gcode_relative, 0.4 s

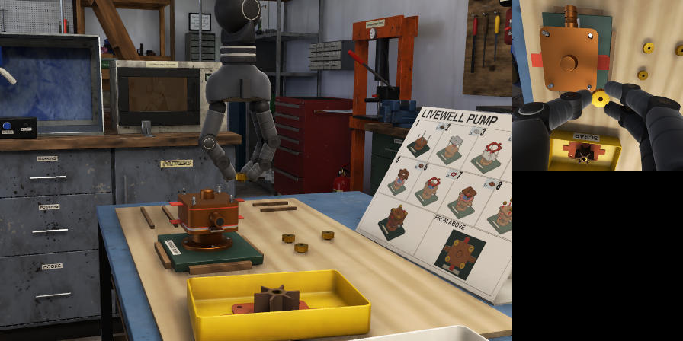R 606 -26 170, 1 0 -100, 98 -19 1, 15, tips 0 -19 176, 15 18 178, -15 20 178. Base. Camera 152 -927 331, 47 87 -16, 88 -47 1

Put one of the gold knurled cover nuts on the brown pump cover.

G91 G1 X-69.1 Y10.8 Z-1.1 A0.2 B-0.2 C10.6 S0.1
